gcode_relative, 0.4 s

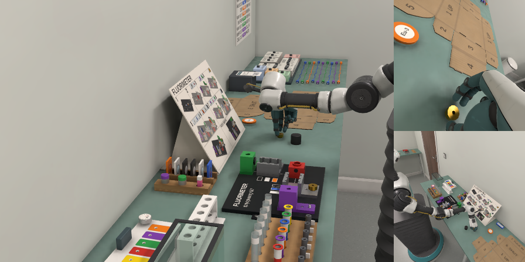R 557 -360 17, 0 0 -100, -9 -100 0, 32, tips 15 23 125, 24 70 125, 6 70 125, -10 40 66, -21 39 59. Base. Camera 17 1394 670, 42 -84 -34, -90 -44 -3

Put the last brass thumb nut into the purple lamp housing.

G91 G1 X-0.3 Y0.0 Z-8.7 A0.0 B0.0 C0.0 S32.2
